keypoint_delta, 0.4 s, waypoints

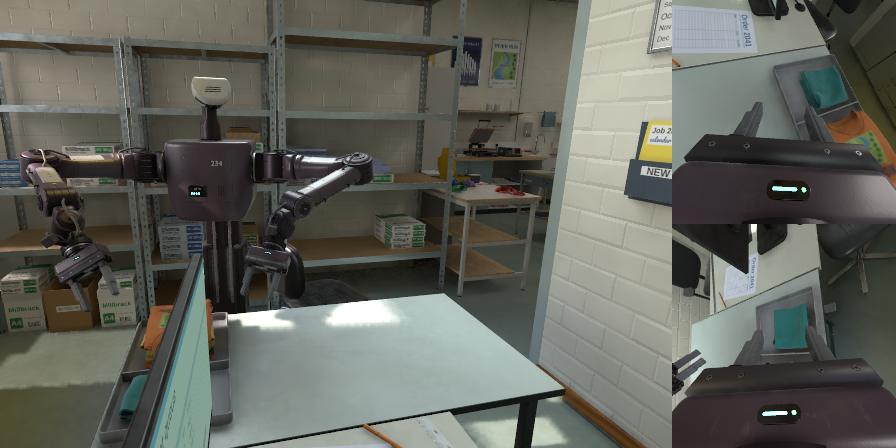R -539 413 913, 54 70 -46, -84 50 -22, 60. L -198 443 1029, -21 70 -68, -98 -14 17, 60. Base. Camera 662, 0 24 97, 100 -2 0

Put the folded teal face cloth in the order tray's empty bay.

done
